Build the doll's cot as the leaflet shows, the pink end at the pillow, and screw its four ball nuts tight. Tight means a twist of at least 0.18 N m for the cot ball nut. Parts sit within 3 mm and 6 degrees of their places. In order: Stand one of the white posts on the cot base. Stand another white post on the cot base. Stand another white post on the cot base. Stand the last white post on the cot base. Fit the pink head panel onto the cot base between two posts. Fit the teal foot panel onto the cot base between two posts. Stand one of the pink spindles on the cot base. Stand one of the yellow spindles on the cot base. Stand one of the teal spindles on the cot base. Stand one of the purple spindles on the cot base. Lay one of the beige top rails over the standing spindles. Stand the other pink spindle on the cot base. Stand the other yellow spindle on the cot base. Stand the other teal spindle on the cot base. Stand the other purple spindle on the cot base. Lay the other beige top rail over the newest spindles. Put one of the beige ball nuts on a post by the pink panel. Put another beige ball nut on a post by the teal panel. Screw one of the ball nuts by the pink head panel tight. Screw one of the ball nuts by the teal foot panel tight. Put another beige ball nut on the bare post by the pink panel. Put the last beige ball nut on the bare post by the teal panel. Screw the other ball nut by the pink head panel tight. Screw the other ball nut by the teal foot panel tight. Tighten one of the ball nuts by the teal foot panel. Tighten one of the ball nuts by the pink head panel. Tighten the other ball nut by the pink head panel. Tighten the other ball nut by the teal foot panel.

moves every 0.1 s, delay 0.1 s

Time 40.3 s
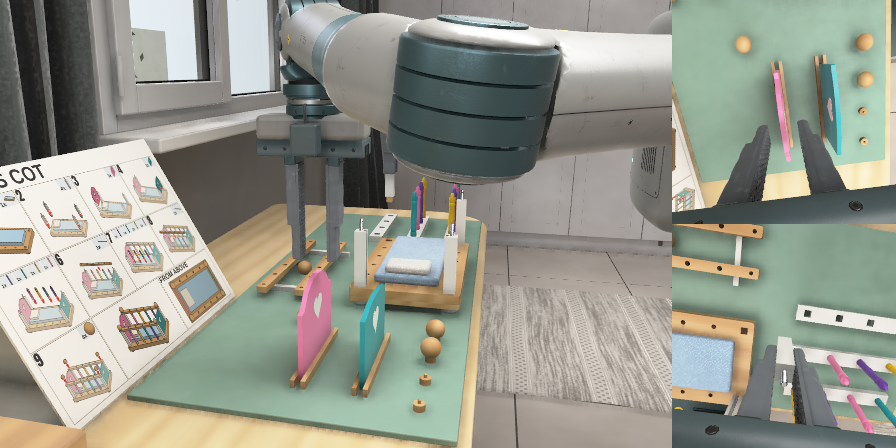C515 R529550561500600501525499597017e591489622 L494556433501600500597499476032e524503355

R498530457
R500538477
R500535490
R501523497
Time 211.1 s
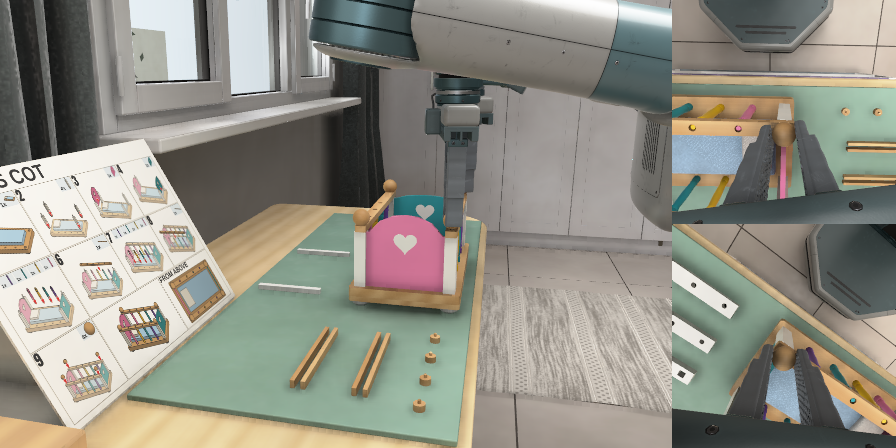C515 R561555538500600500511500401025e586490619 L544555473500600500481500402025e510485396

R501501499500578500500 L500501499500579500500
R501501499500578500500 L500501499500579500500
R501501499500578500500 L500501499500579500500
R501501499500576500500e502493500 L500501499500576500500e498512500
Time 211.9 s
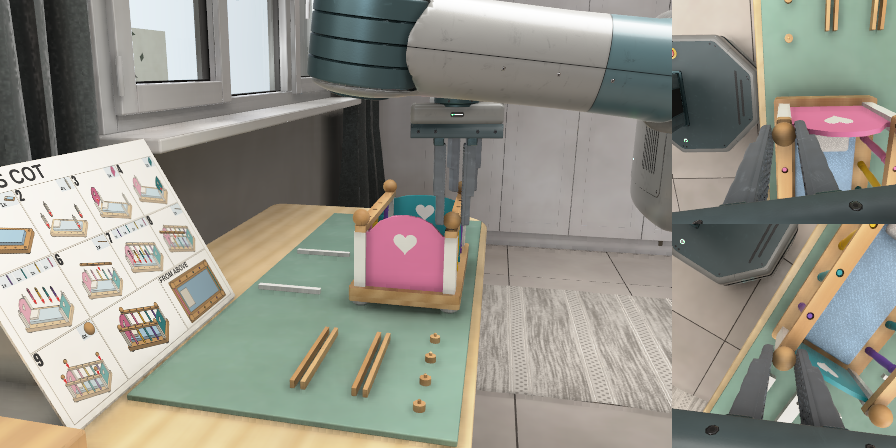C515 R561555538500600500401500486025e587485619 L544555473501600500401501515025e509491396

hold
hold
R501501499500500500515 L501501499500500501515
R501501499500500500506 L501501499500500501506
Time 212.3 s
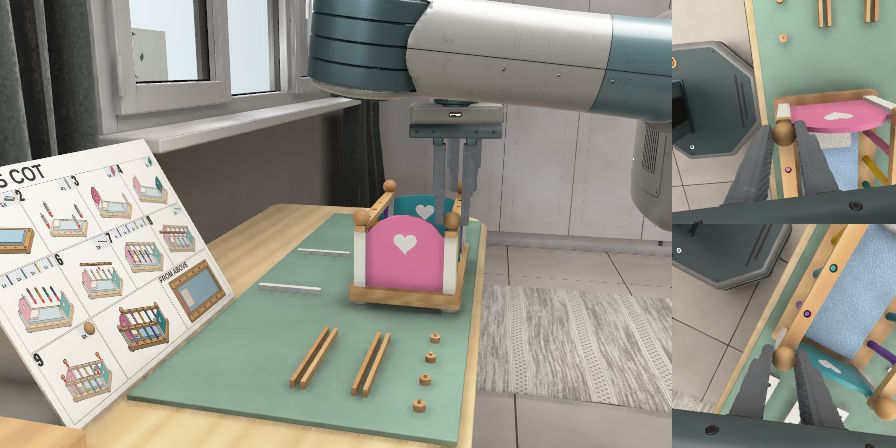C515 R561555538500600500400500491025e587485619 L544555473501600500402501520025e509491396

hold
hold
R501501499500499500500
hold
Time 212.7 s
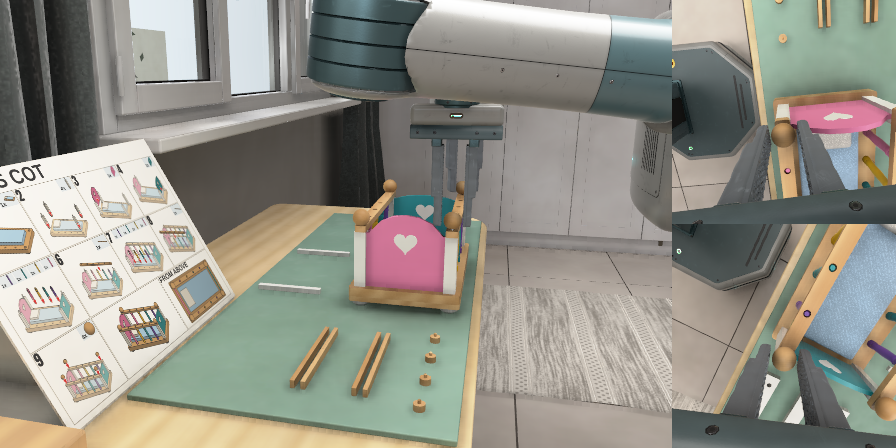C515 R561555538500600500400500491031e587485619 L544555473500600500402500520031e509491396

R500498499500497500500 L501498499500497500500
R500497499500478500500 L501496499500478500500
R500496500500455500500 L500493500500455500505
R501496500500436500505e498506499 L500493500500437500500
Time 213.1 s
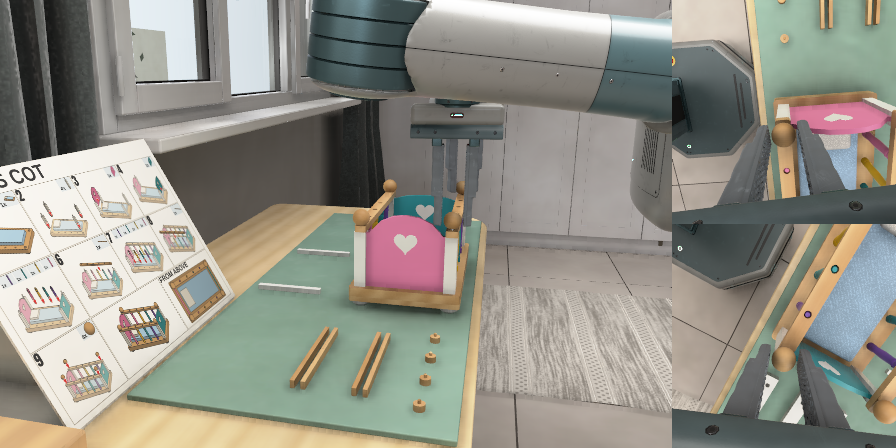C515 R561555538500600500401500485031e587485619 L544555473500600500401500514031e509491396

R501497500500427500500e498507500 L501494500500428500497
R501498499500424501497 L501496500500425500500
R501499499500423500500 L501498499500423500500e503485498
R501500500500422500500 L501499499500422500500
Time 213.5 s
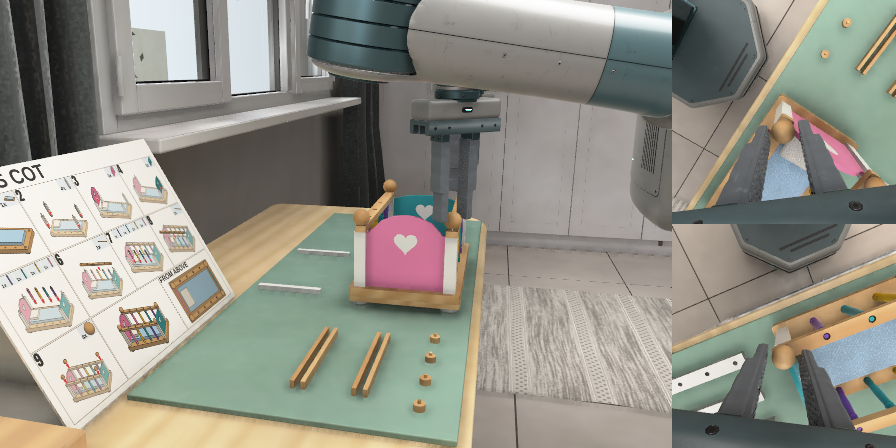C515 R561554538500600500437500422036e586487619 L544553473500600500417500444033e509487396

R501499500500422500500e499509501 L501499499500422500500
R501499499500422500500 L501499499500422500500
R501499499500422501500 L501499499500423500500
R501499499500422500500e498509500 L501499499500423500500
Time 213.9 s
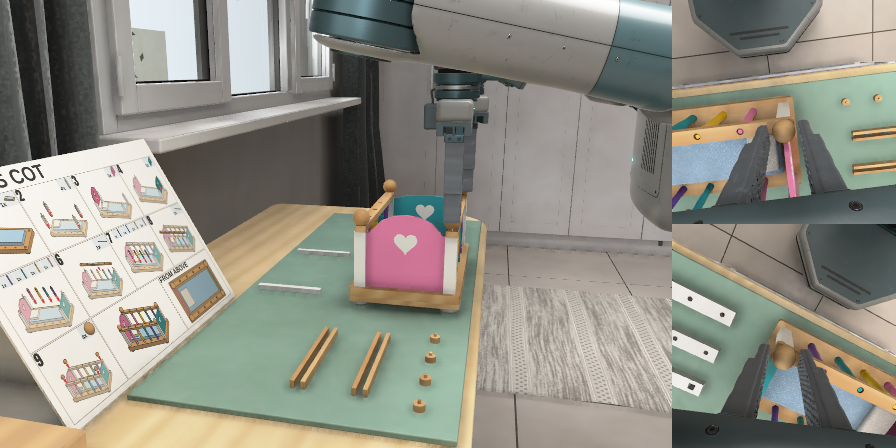C515 R561554538500600500519500402033e586490619 L544553473500600500488500401033e510482395

R501500499500422500500 L500499500500423500500e504485501
R501499500500422500500 L500499500500422500500
R501499500500422500500e499509500 L501499500500422500500
R500499499500422500500 L501499499500422500500
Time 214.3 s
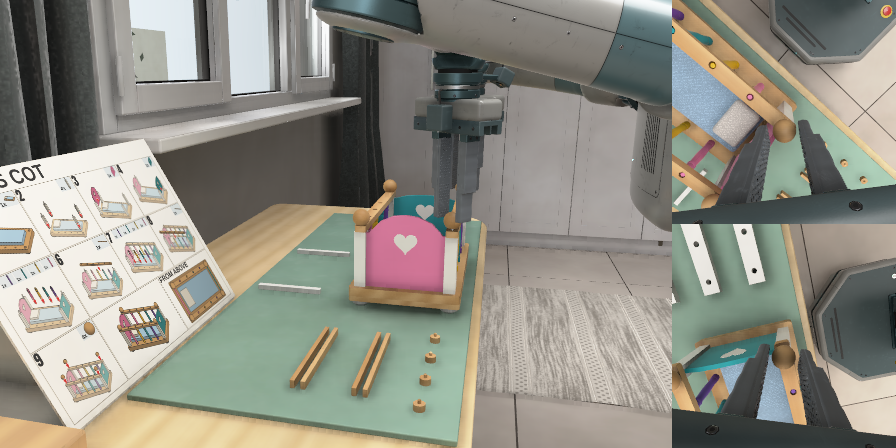C515 R561554538500600500587500450033e585493619 L544553473500600500567500426033e511477395

R500500499500422500500 L501500499500423500500
R500500499500422500500e499509500 L501500499500423500500e504485501
R501500500500422500500 L501500499500423500500
R501499499500422500500 L501499500500422500500
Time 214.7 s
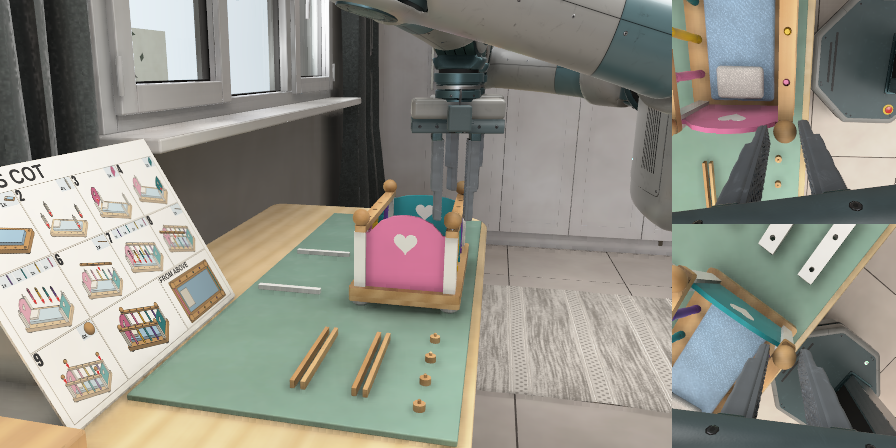C515 R561554538500600500594500534033e585496619 L544553473500600500600500503033e512473395

R501499499500422500500e498509499 L501499499500422500500
R501499499500422500500 L501499499500422500500
R501499500500422500500 L501499499500422500500e506482502
R501499499500422500500 L501500500500422500500
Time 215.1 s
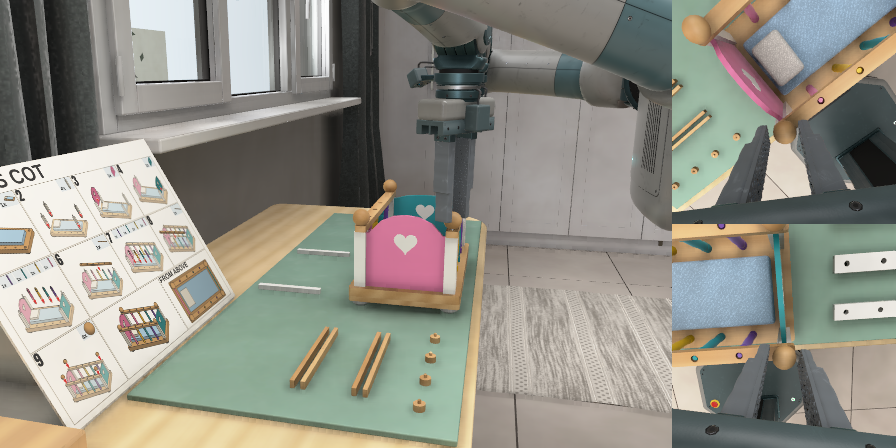C515 R561554538500600500535500594033e584499619 L544553473499600500563501578033e514467396

R501499499500422500500e497508498 L501501500500423500500
R501499499500422500500 L501503499500423500500
R501499500500425501500 L501503499501425500500
R501500499500444501500 L500502499501444500500
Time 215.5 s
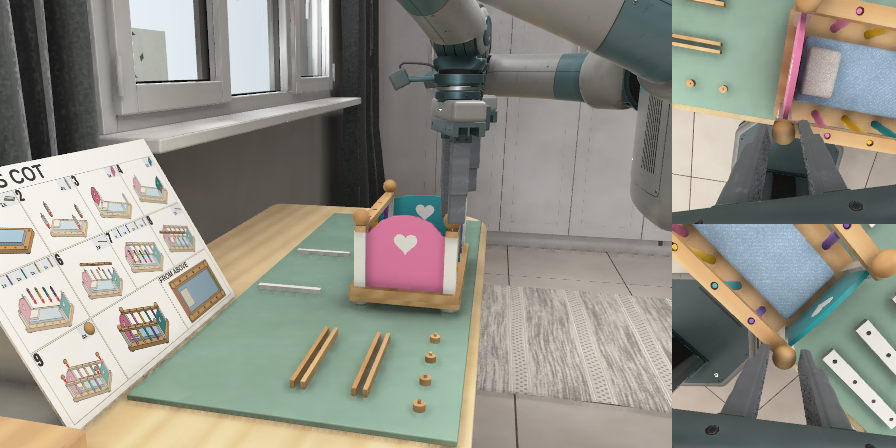C515 R561554538500600499452501587033e584501618 L544553473500600499482501598033e516462398

R501500499500467501467 L501501499501467500467
R500499499501485500500
hold
hold
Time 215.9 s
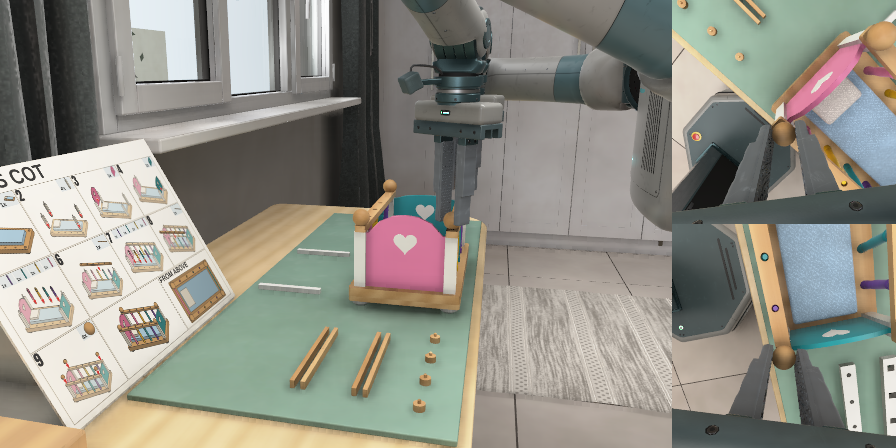C515 R561554538500600499416500555025e583504618 L544554473500600500438500579025e517460397

R501499500500503500500 L501500500500502500500
R501499500500521501500e502495501 L501500500500521500500e498504500
R501499500500543501500 L501500500500543500500
R501499500501561500500 L501500499500561500500
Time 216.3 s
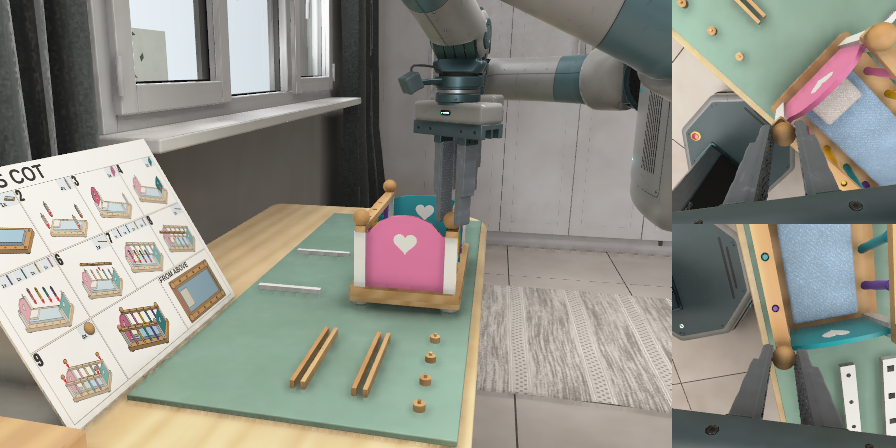C515 R561554538501600499419501558025e583503618 L544554473500600500442500581025e517460397

R500499499501570500500e501491501 L500500499500570500500e495514497
R500499499501573500500 L500500499500573500500
R500499499501574500500 L500500499500574500500
R501499500500575500500e502493500 L501500499500575501500
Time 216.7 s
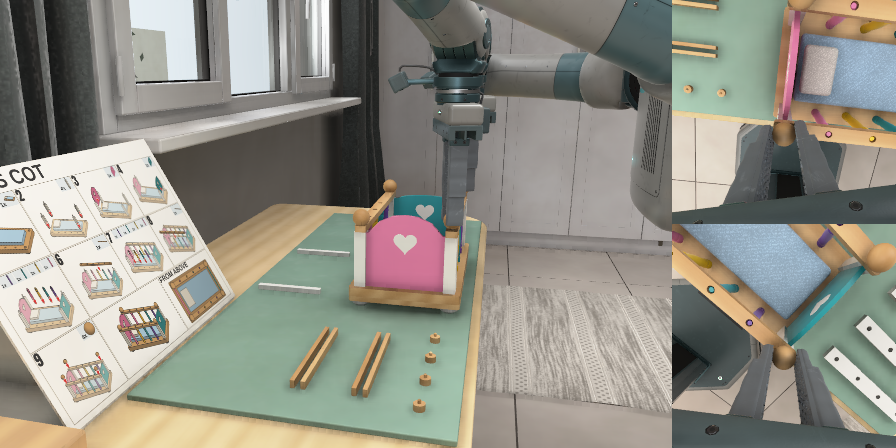C515 R561554538500600500476500597025e584500618 L544554473500600500509500600025e515464396

R501499500500575500500 L501500499500575501500
R501499500500575500500e503489501 L501500499500575501500
R501499500501575500500 L501500499500575501500
R501499500501575500500 L500500499500575501500
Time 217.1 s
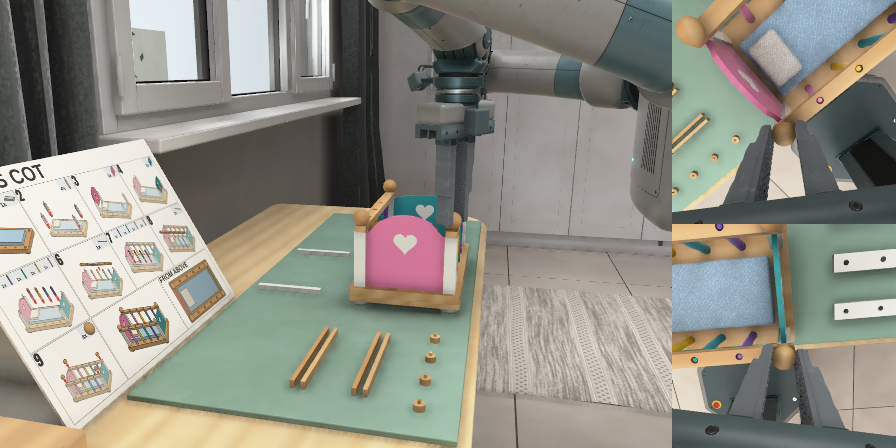C515 R561554538500600499555500583025e585498619 L544554473500600501579500561025e513469396

R501499499500575500500 L500500499500575501500
R501499499500575500500e501492500 L500500500500574501500e496515500
R501499499500575500500 L500500500500574501500
R501499499500575500500 L500500500500575501500
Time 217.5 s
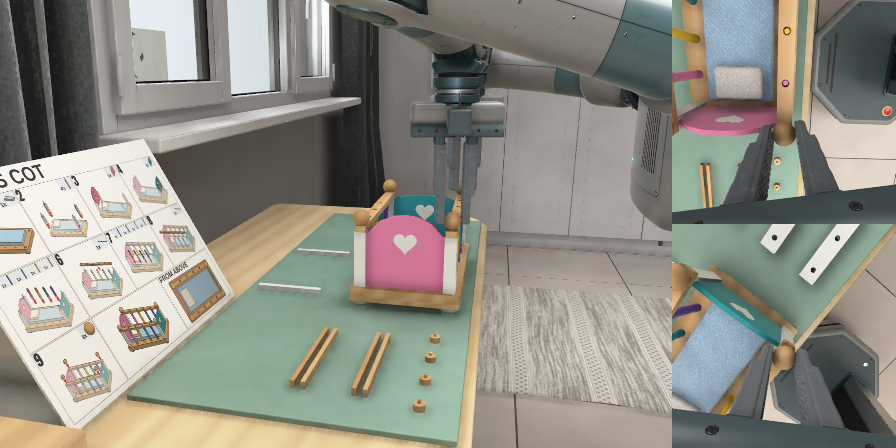C515 R561554538500600500599500515025e585495619 L544554473501600500598499483025e512475395

R501499499500575500500e501492500 L500500500500575501500e496513500
R501499499500575500500 L500500499501575501500
R501499499500575500500 L500500499501575501500
R501499499499575500500e503493501 L500500499501575501500
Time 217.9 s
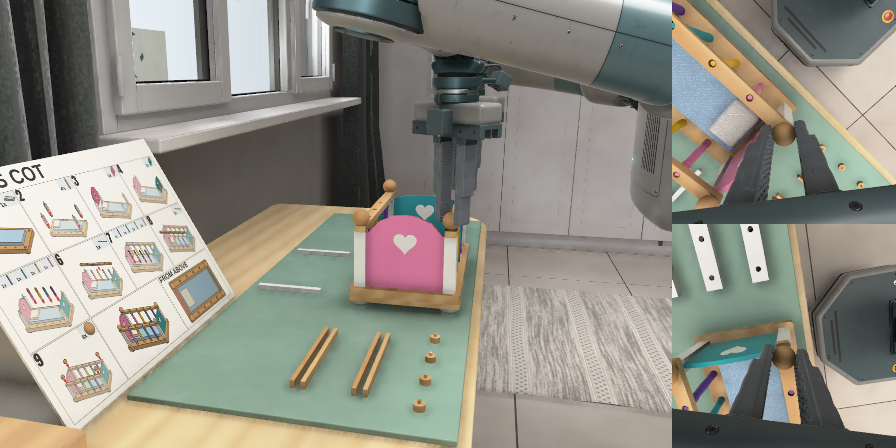C515 R561554538500600501578501437025e585492619 L544554473501600500554499416025e511479396

R501499499499576500500 L501500500501576501500e498512501
R501499499499577500500 L501500500500577501500
R501499499499578500500 L501500500500578501500
R501499499499578500500e503492500 L500500500500578500500
